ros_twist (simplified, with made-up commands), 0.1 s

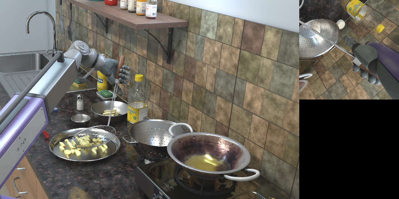R 233 728 327, 96 -11 -24, -2 88 -48, 0, tips 64 96 80, 21 35 72, 5 31 67, -11 28 63, -27 33 63. Camera 612 -576 799, -21 91 -37, 97 25 6

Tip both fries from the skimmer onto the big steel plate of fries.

twist: {linear: {x: -0.119, y: 0.139, z: 0.021}, angular: {x: -0.45, y: -0.36, z: 0.07}}
gripper: {position: 0.000}
thumb: {thumb_x: 0.000, thumb_y: 0.000, thumb_z: 0.000}
index: {index_x: 0.000, index_y: 0.000, index_z: 0.000}
middle: {middle_x: 0.000, middle_y: 0.000, middle_z: 0.000}
ring: {ring_x: 0.000, ring_y: 0.000, ring_z: 0.000}
little: {little_x: 0.000, little_y: 0.000, little_z: 0.000}
